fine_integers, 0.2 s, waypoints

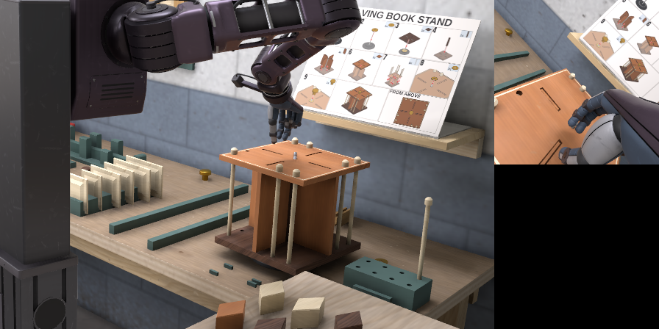R 508 -35 308, 2 4 -100, 95 30 3, 26, tips 12 20 104, 20 59 105, 6 59 105, -8 34 56, -18 32 50. Base. Camera -661 -1161 696, 67 70 -27, 73 -68 6
50839,-3459,30824,-18471,-25299,-693,2625,1249,2005,10425,2028,5886,10504,559,5893,10503,-828,3404,5570,-1788,3247,4984,0,0,0

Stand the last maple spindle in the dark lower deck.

54721,-13233,29588,-18442,-25225,-793,2517,1231,1940,10405,2025,5873,10552,556,5902,10500,-832,3406,5498,-1769,3235,4979,-8,-58,0
